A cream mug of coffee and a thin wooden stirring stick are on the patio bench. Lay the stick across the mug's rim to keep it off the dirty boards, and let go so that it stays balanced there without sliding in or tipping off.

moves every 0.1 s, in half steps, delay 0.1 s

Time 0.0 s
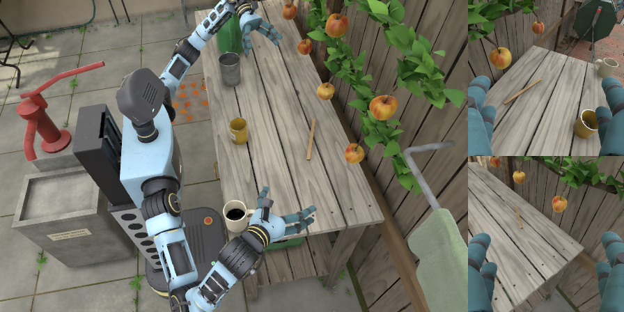C553 R511697352555539574583486446112t519434631i519566631m481566631r481434631e444742306 L505697521541540418413490451112t519566631i519434631m481434631r481566631e425724550

R498500500 L498498500
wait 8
L498502498t500499500i500501500m500501500r500499500
L505516484504494502500t500488500i500512500m500512500r500488500
L516532467506488504500
L528556446511480509500t500489500i500511500m500511500r500489500
L537574431515474513500t500489500i500511500m500511500r500489500
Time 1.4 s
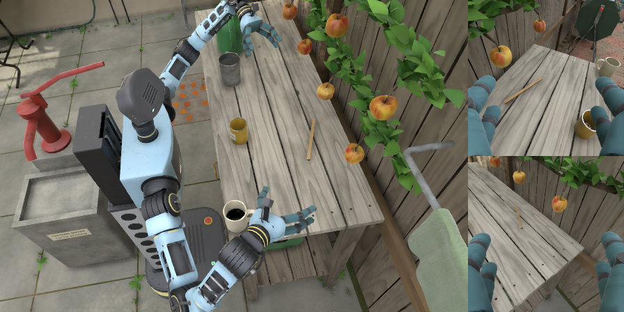C553 R511697352555539574583486446112t519434631i519566631m481566631r481434631e444742306 L506698520542541419414489450104t519560632i519439632m481439632r481561632e424724550

L544588421517470515500t500489498i500511500m500511500r500489500
L544594417519466517500t500489494i500511496m500511496r500489496
L544600417519466517500t500487486i500511490m500511490r500489490
L542602419519464515500t500484483i500515484m500515484r500485484
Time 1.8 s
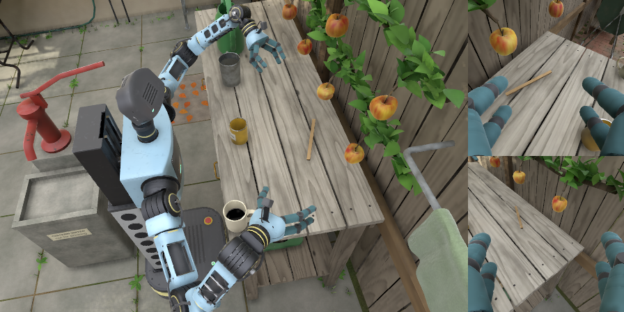C553 R511697352555539574583486446112t519434631i519566631m481566631r481434631e444742306 L512710509549550429422488438077t519545630i519452631m481452631r481548631e422726551

L542606423519464515500t500487486i500515484m500515484r500485484
L539608427519464515500t500492491i500512487m500512487r500488487
L537612429519466515500i500504494m500504494r500496494
L537614433519466515500i500503496m500503496r500497496
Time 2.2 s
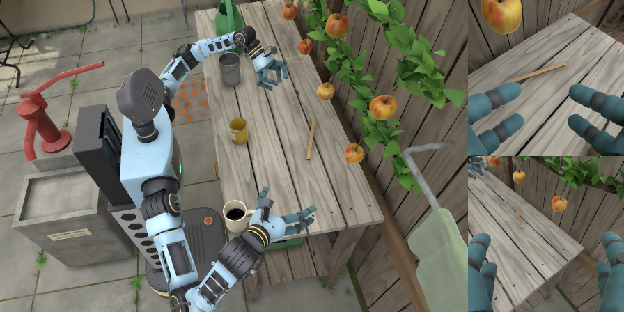C553 R511697351555539574583486446112t519434631i519566631m481566631r481434631e444742306 L520729496556563447439489422040t519527612i519471615m481471615r481529615e425729550

L535616434519464515500t500499499i500501499m500501499r500499499
L533618438519464517500t500495498i500508497m500508497r500492497e567518467
L530622444519464517500t500498499i500503499m500503499r500497499e567518463
L528622450519466515500t500501500i500500499m500500499r500500499e567524457
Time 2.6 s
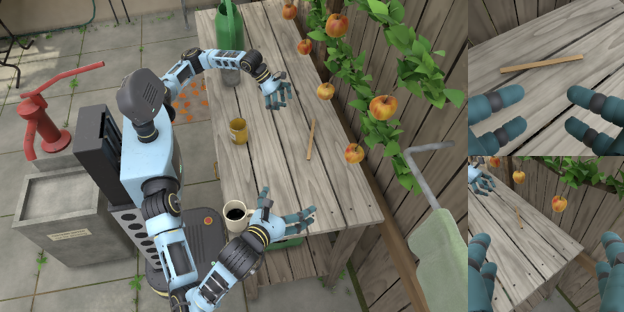C553 R511697351555539574583486446112t519434631i519566631m481566631r481434631e444742306 L526748486558573465455493411035t519525610i519474611m481474611r481526611e434732546

L523610458517470513500t500503501
L516594467515474511500
R496498502 L509562481
hold
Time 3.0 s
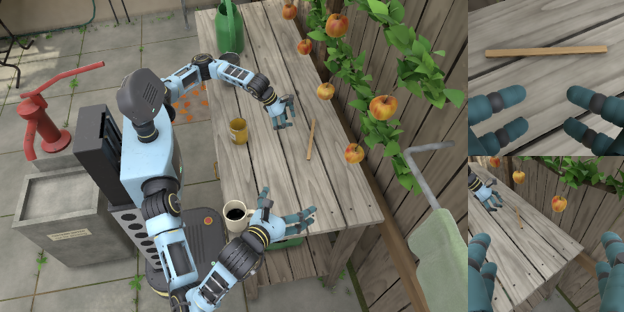C553 R511697351555539574583486446112t519434631i519566631m481566631r481434631e444742306 L530766479556581481471498404035t519526610i519475610m481475610r481525610e443735540

hold
L498504500
hold
hold
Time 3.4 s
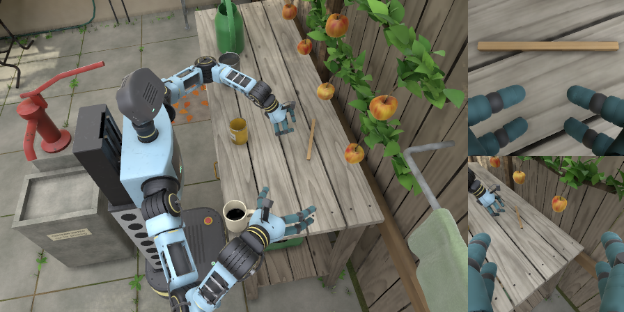C553 R511697351555539574583486446112t519434631i519566631m481566631r481434631e444742306 L531770478556582486475500403035t519526610i519474610m481474610r481526610e445737538

hold
hold
L496498502
hold
hold
L498498502
L498498502
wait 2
L518500497
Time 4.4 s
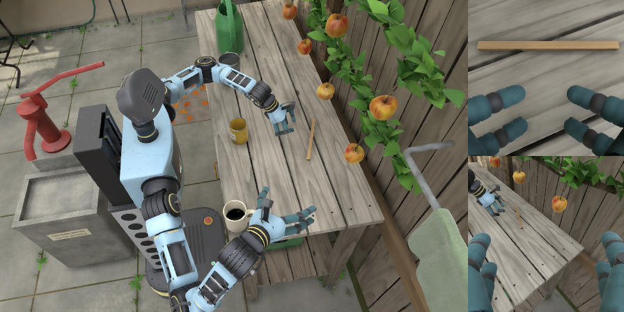C553 R511697351555539574583486446112t519434631i519566631m481566631r481434631e444742306 L531770478556582486475500403035t519526610i519474610m481474610r481526610e445737538

L543502491
L569506485
L586508480500498500500
L594508479
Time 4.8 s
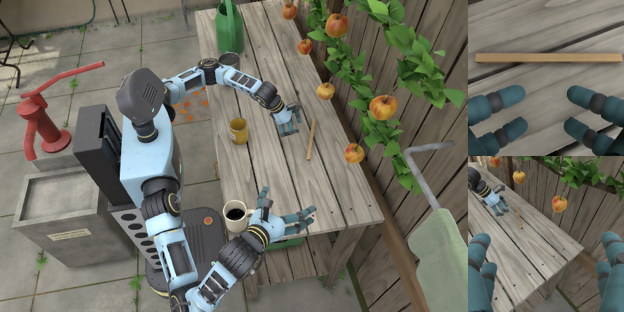C553 R511697351555539574583486446112t519434631i519566631m481566631r481434631e444742306 L538771476555582485475500403035t519526610i519474610m481474610r481526610e449737535

L596510477
L598512477
L596514477
L582516482
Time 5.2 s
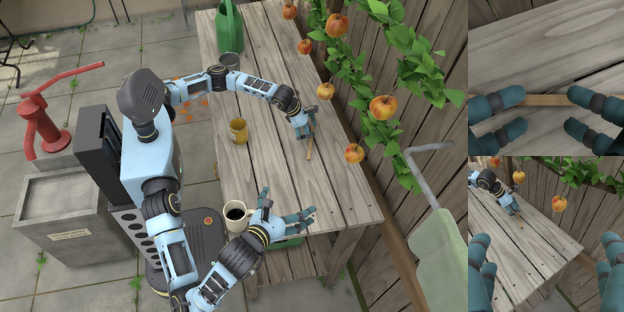C553 R511697351555539574583486446112t519434631i519566631m481566631r481434631e444742306 L553773472555582486475500403035t519526610i519474610m481474610r481526610e458737524

L563518487
L539514493
hold
hold
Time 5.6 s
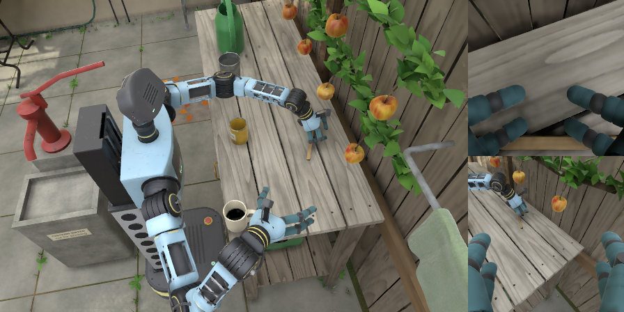C553 R511697351555539574583486446112t519434631i519566631m481566631r481434631e444742306 L563775470555582486476500403035t519526610i519474610m481474610r481526610e465737513

hold
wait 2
L498510500
L498520498
L498524498
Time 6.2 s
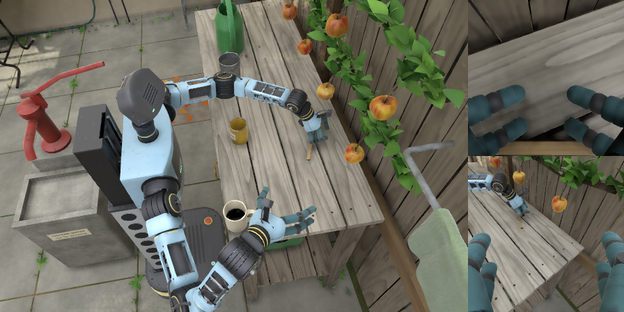C553 R511697351555539574583486446112t519434631i519566631m481566631r481434631e444742306 L564775470556582486476500403035t519526610i519474610m481474610r481526610e465737512

L496522500500502500500
L486512501502502502500
L472504502502500506500
L452502500503500512500
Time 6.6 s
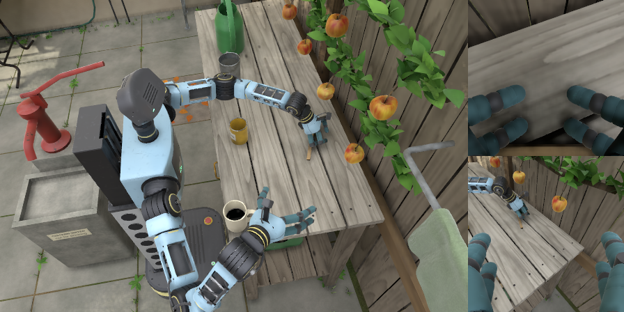C553 R511697351554539574583486446112t519434631i519566631m481566631r481434631e444742306 L564779469555582486475500403035t519526610i519474610m481474610r481526610e465738512

L434502499505500518500
L422504498505500520500
L416504496504500522500
L412504498504500524500
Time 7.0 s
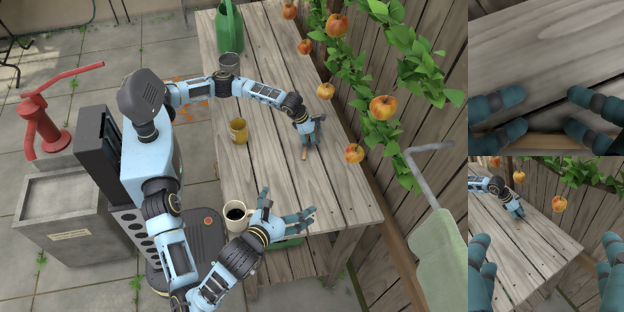C553 R511697351554539574583486446112t519434631i519566631m481566631r481434631e444742306 L555780469549586488475500403035t519526610i519474610m481474610r481525610e463738516

L414504498506500525500r500501501
L422504498504500522500
L438502497505500518500
L458500499
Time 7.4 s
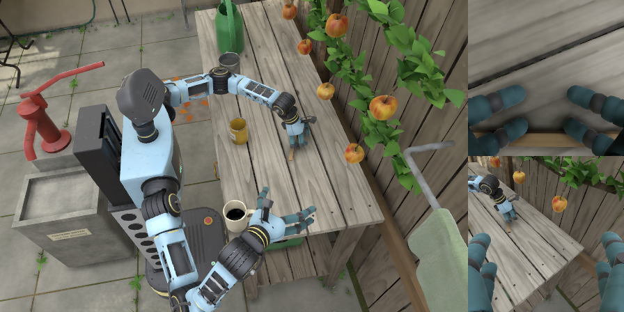C553 R511697351554539574583486446112t519434631i519566631m481566631r481434631e444742306 L542780469538592491475500403035t519526610i519474610m481474610r481525610e460737521

L478496500
L490484501r500501501
L496476502500502502500
L495476508502514502500r500500499
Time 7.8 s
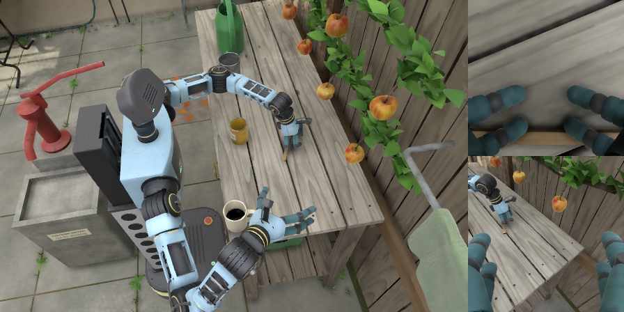C553 R511697351554539574583486446112t519434631i519566631m481566631r481434631e444742306 L537780469534594492475500403035t519526610i519474610m481474610r481526611e460737522

L493484516506530504500r500500499
L492492522508540505500
L492496525510546507500
L494498526510548507500
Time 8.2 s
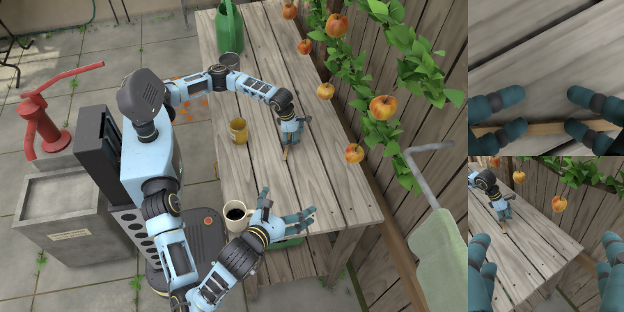C553 R511697351555539574583486446112t519434631i519566631m481566631r481434631e444742306 L536777470531595490464502407035t519526610i519474610m481474610r481526610e459735523

L494498524512548507500
L492498523512548507500
L492498523510548507500
L492498523510548507500
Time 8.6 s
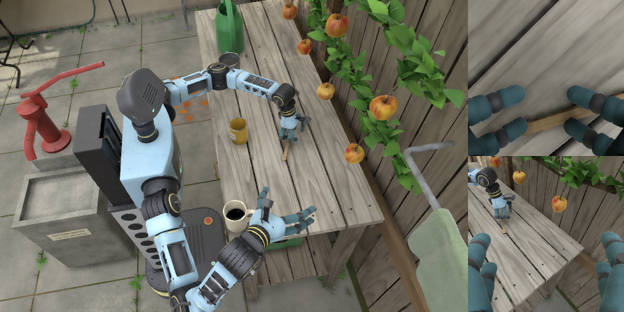C553 R511697351555539574583486446112t519434631i519566631m481566631r481434631e444742306 L535777474525596489441506419035t519526610i519474610m481474610r481526610e459734523

L494498524510548507500
L492498522510548505500
L494498522510548505500
L492500522510548507500
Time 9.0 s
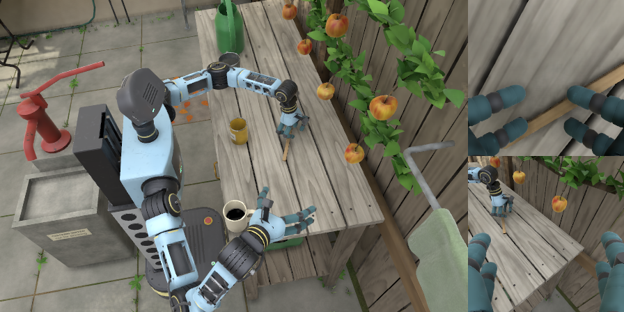C553 R511697351555539574583486446112t519434631i519566631m481566631r481434631e444742306 L535777477518598488422507438035t519526610i519474610m481474610r481526610e459733523

L492500522512548507500
L492500522512548507500
L492500522512548507500
L492500522510548507500
